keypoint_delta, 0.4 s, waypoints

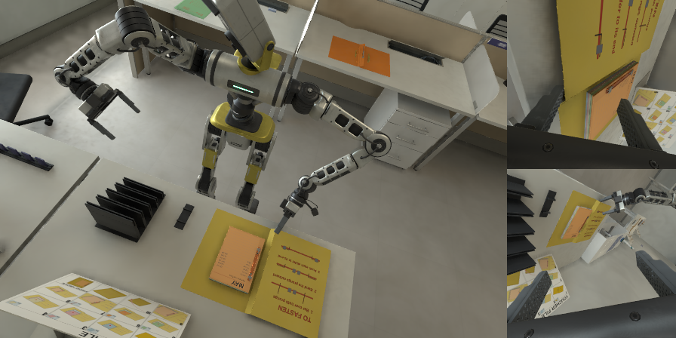R -300 730 656, 79 46 -41, 61 -58 54, 110. L 279 1015 454, -43 61 -66, -33 -79 -51, 70. Base. Camera 1064, 14 80 58, 98 -17 0

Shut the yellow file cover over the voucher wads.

R500500500 L517524514497454493478465464 B500500500
